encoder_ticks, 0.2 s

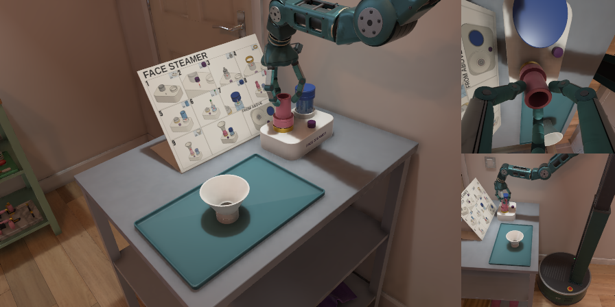R joints -12 36 58 -9 -68 -160, 581 97 155, -21 3 -98, -97 12 21, 42, tips 0 -31 152, 25 14 153, -25 14 153. Torso joints 834. Base. Camera -226 585 601, 78 -30 -55, -41 -91 -9
1916,2454,2712,1944,1276,228,42,0,-31,152,25,14,153,-25,14,153,834,0,0,2048

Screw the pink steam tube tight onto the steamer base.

1905,2469,2685,1813,1204,562,25,0,-20,149,14,7,148,-15,8,149,834,0,0,2048
